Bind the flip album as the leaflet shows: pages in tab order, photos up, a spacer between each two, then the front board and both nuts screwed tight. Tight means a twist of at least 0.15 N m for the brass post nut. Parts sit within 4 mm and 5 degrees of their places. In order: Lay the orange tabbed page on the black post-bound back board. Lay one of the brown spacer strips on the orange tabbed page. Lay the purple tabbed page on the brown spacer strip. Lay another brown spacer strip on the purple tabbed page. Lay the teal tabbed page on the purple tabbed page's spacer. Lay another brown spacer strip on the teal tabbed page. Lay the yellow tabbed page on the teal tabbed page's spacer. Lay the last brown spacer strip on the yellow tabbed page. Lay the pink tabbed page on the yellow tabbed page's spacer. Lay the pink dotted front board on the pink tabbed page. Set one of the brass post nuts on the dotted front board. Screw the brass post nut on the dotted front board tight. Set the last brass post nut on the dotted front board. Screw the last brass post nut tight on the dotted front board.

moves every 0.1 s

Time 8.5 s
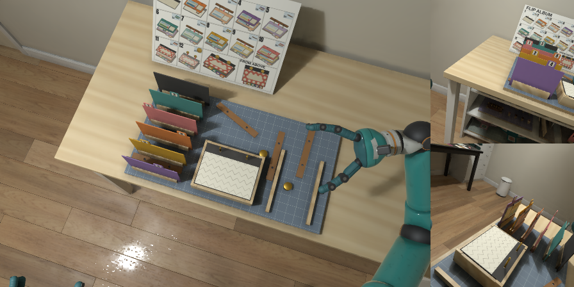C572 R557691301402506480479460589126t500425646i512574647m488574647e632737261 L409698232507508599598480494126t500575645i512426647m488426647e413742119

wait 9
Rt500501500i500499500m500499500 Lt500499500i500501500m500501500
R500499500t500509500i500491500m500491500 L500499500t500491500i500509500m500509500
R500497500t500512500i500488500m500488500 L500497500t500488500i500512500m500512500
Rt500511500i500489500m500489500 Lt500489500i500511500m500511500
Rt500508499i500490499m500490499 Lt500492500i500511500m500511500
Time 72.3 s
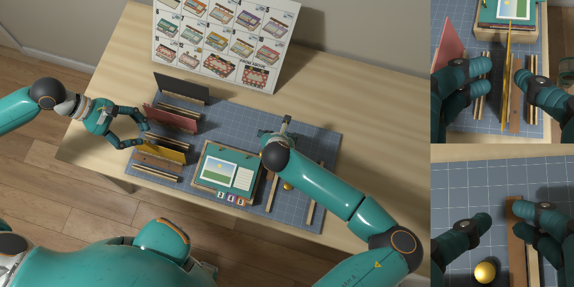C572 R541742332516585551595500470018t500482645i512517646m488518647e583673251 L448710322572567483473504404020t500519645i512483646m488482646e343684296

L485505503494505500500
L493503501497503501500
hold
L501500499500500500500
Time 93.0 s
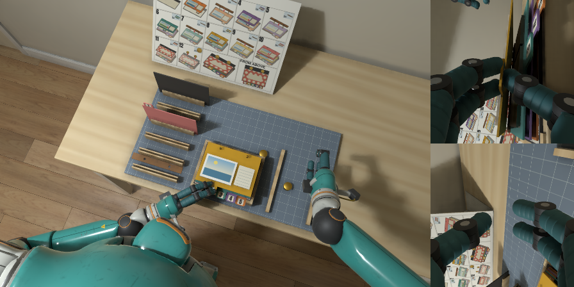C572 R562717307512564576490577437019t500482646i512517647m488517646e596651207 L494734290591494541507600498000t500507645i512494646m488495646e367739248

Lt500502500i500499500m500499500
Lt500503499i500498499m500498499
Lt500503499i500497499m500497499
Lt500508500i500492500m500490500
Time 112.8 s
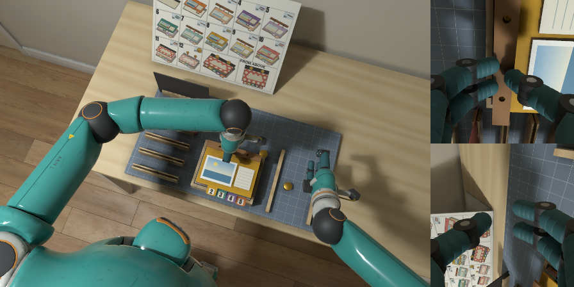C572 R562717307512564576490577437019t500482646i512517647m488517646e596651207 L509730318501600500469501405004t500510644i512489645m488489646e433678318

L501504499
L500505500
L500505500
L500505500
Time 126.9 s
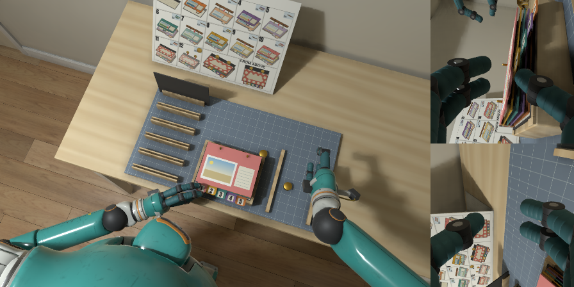C572 R562717307512564576490577437032t500475646i512524647m488524647e596651207 L485734289595491528511599495022t500520646i512482646m488481647e358734247

L498496494499509501500t500499500
L499488496496507502500
L500477500491504504500
L502469507487501506500
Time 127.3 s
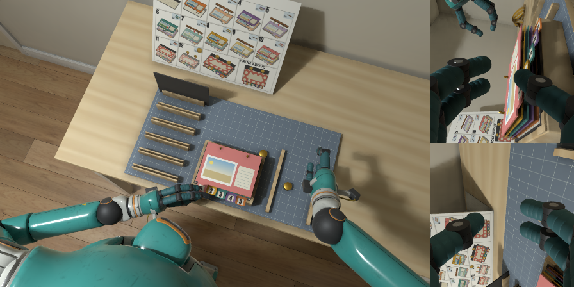C572 R562717307512564576490577437032t500475646i512524647m488524647e596651207 L485729286598495517507599487021t500519646i512482646m488481647e354728261

L503467515485498508500
L503471521484497509500
L503477526484496510500
L504482528485495511500
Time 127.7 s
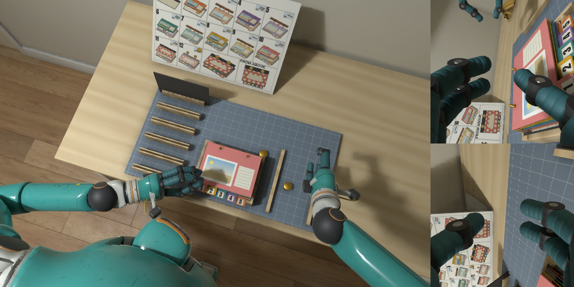C572 R562717307512564576490577437032t500475646i512524647m488524647e596651207 L486717295597513520495593464020t500519646i512482646m488481647e354718282

L503484528485494511500e512469546
L502485528485494511500
L502486528485495510500
L501487528484495510500
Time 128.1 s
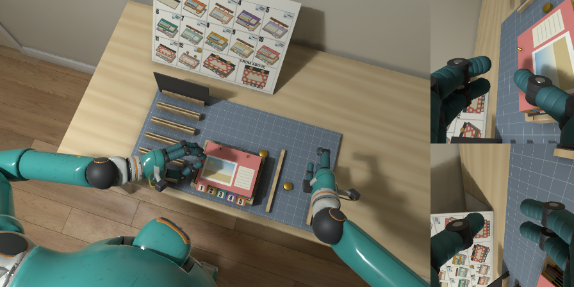C572 R562717307512564576490577437032t500475646i512524647m488524647e596651207 L487712305592532522484583446020t500519646i512482646m488481647e359704301

L500488529483495509500
L500488532483496508500
L499489536482497507500
L500489539482497507500
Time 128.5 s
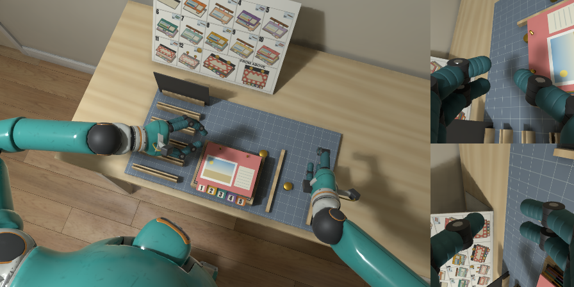C572 R562717307512564576490577437032t500475646i512524647m488524647e596651207 L487707320585550516478561424020t500519646i512482646m488481647e363686311

L500490542481497507500
L500493544481498506500
L498498545481499505500
L495506545481501504500
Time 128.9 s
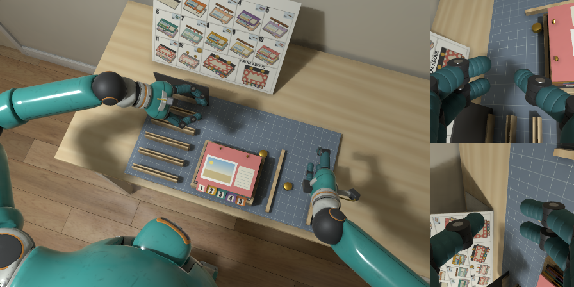C572 R562717307512564576489577437032t500475646i512524647m488524647e596651207 L487705340579561503476536410020t500519646i512482646m488481647e369677317

L492513546481502502500
L491517545481503501500
L491519542483503501500
L492516535486502501500
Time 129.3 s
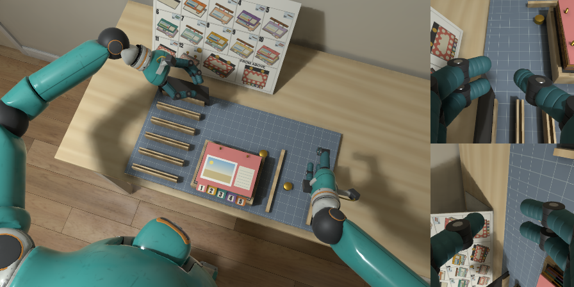C572 R562717307512564576490577437032t500475646i512524647m488524647e596651207 L483712359577562482471509405020t500519646i512482646m488481647e381681321

L494512524491501501500
L496507514495500500500
L497503507
L499502502
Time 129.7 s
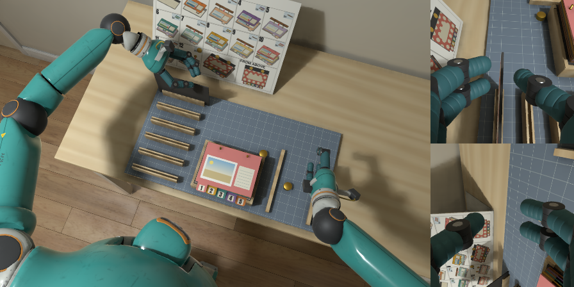C572 R562717307512564576490577437032t500475646i512524647m488524647e596651207 L482715366576560475469500405020t500519646i512482646m488481647e389682322

hold
hold
hold
L501503500
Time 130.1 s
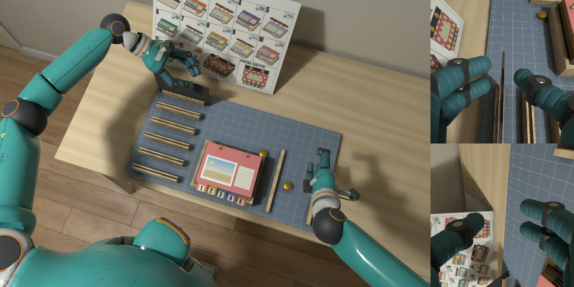C572 R562717307512564576490577437032t500475646i512524647m488524647e596651207 L482716366576560476470500405020t500519646i512482646m488481647e389682322

L502506499
L504511498
L505515498
L506518498
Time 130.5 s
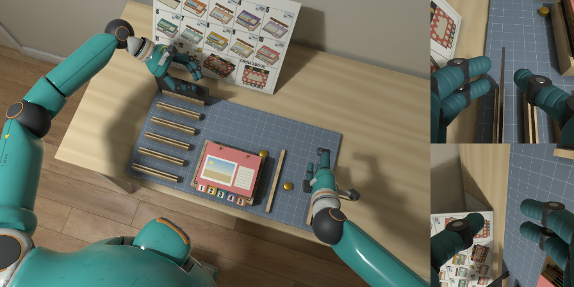C572 R562717307512564576490577437032t500475646i512524647m488524647e596651207 L483720365576560476470500405020t500519646i512482646m488481647e390685322

L506516499501500499500
L504512499
L502507499
L501503500
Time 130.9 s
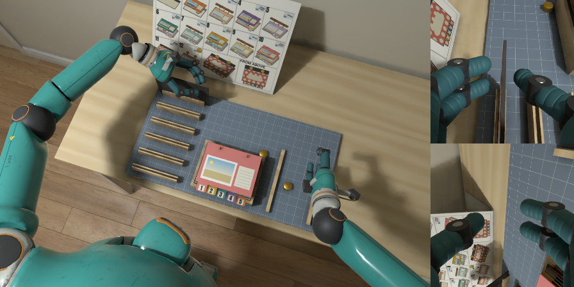C572 R562717307512564576490577437032t500475646i512524647m488524647e596651207 L485725365577559476470501405020t500519646i512482646m488481647e392688321

L501501500
hold
hold
Lt500495500i500504501m500505500
Lm500506500
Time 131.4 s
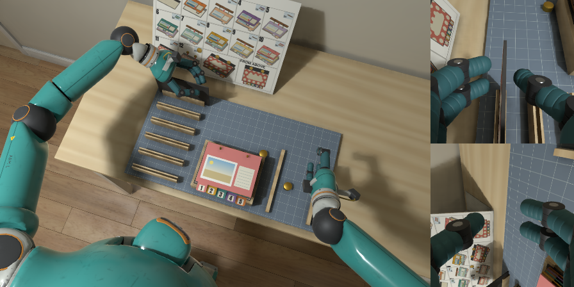C572 R562717307512564576490577437032t500475646i512524647m488524647e596651207 L485725364577560476470501405020t500519646i512482646m488482647e392688321

Lt500494500i500505500m500506500
Lt500494500i500506500m500506500
Lt500495500i500506500m500506500
Lt500494500i500506500m500506500
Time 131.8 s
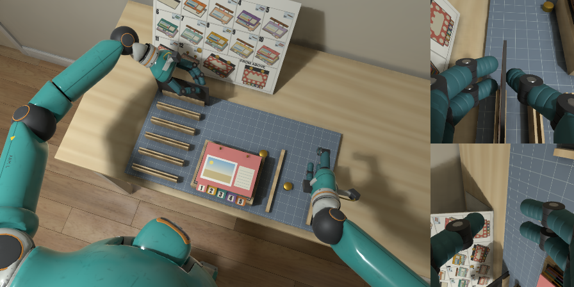C572 R562717307512564576490577437032t500475646i512524647m488524647e596651207 L485725364577560476470501405005t500511646i512489647m488490647e392688321

Lt500494499i500506499m500506499
Lt500495498i500505498m500505498
Lt500485492i500512494m500512494
Lt500477486i500519490m500519490
Lt500475484i500520489m500520489
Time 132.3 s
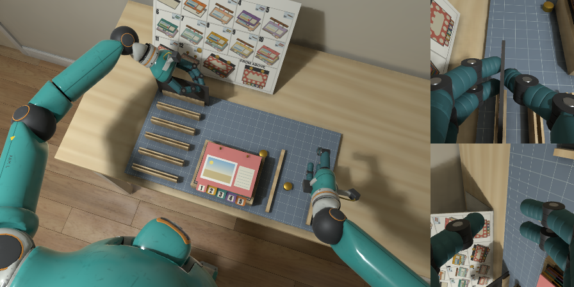C572 R562717307512564576490577437032t500475646i512524647m488524647e596651207 L485725365577560476470501405000t500508645i512493646m488493647e392688321

R499501500 L500499500i500520489m500521489
R497507498497500501500 L500495500
R494514495494501501500 L500488500i500520490
R490524491490502502500 L503479499e497487504
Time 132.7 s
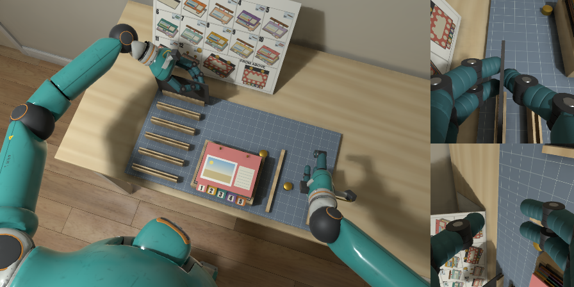C572 R560721306512569572488573432032t500475646i512524647m488524647e596653208 L485722364577559476470501405000t500507645i512493646m488493646e391687321

R487531489486503504500 L508473497502500500500
R488529491484503504500 L518470494505500499500
R490523493483503504500 L528470490508500498500
R494515496482503504500 L534472484510500497500
